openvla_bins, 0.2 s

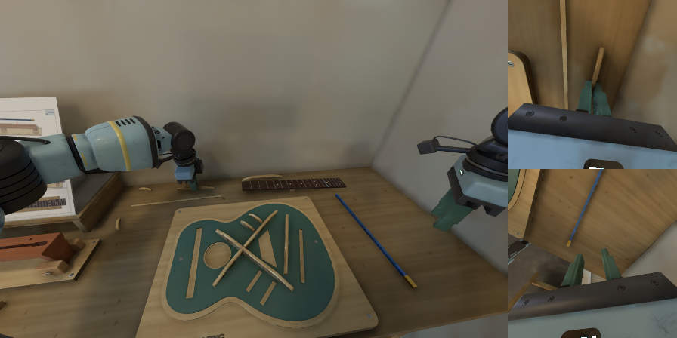R 392 102 355, 0 82 58, 61 -46 65, 33. L -215 63 621, -1 73 68, -5 -68 73, 6. Base. Camera 412, 0 -82 -57

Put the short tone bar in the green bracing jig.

128 128 128 128 128 128 76 141 118 108 126 117 119 0 128 128 128
